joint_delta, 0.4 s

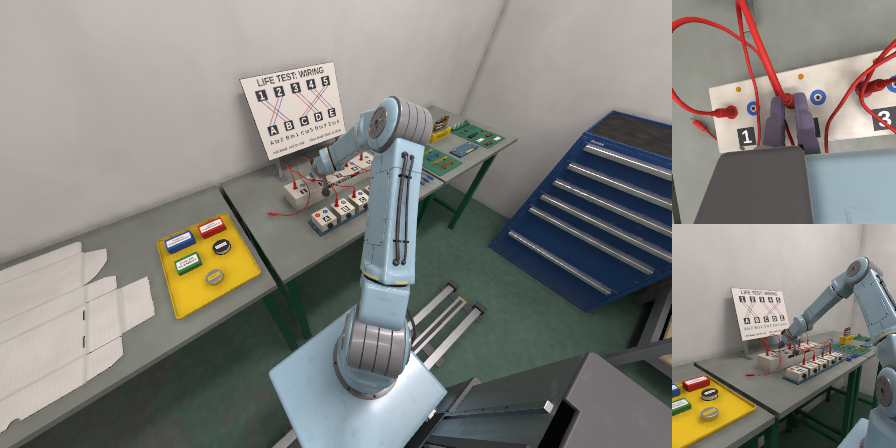R joints 49 43 33 100 -26 0 -6, 666 -241 959, 72 -1 -70, -1 -100 0, 11. Torso joints 511. Base. Camera 3 138 1497, 54 -40 -74, -60 -80 0

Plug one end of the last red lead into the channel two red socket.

R491510486503504481504489 B500500500
